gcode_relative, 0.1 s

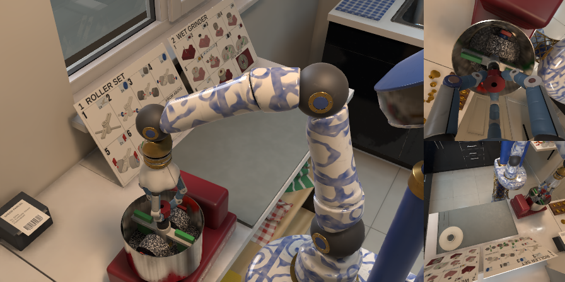R 432 129 1111, -1 2 -100, -100 8 2, 31, tips 0 -22 145, 19 11 146, -22 13 146. Base. Camera -41 657 1961, 40 -62 -67, -84 -55 1

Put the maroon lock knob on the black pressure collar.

G91 G1 X0.3 Y-0.4 Z-1.9 A0.0 B0.0 C0.0 S15.7
